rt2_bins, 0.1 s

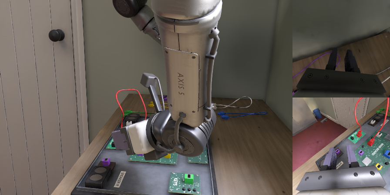R -134 -52 102, -3 92 -40, 100 4 0, 30. L 518 225 58, 72 15 -68, 21 -98 0, 24. Base. Camera -476 -478 344, 66 70 -27, 73 -68 1

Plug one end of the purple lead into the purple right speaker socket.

0 128 128 128 128 128 128 174 128 128 122 128 128 128 201 128 128 128
